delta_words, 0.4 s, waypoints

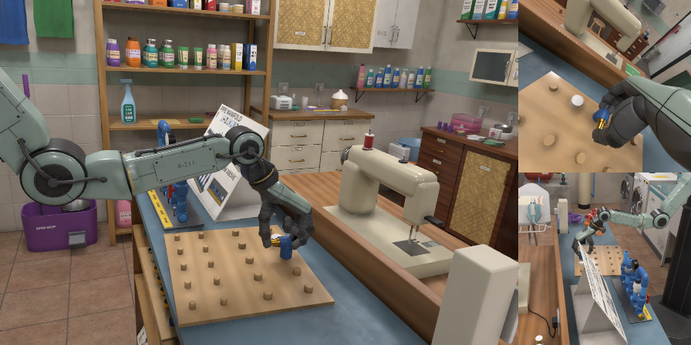R 79 442 830, -6 100 -2, 95 6 30, 45, tips 20 23 148, 32 87 150, 8 87 150, -13 49 73. Camera 500, 2 32 95, 100 -6 0

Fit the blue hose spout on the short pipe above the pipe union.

R left 18 up 47 away 13 tipaway 0 close 15t501520496i498489498m500490497r500501495
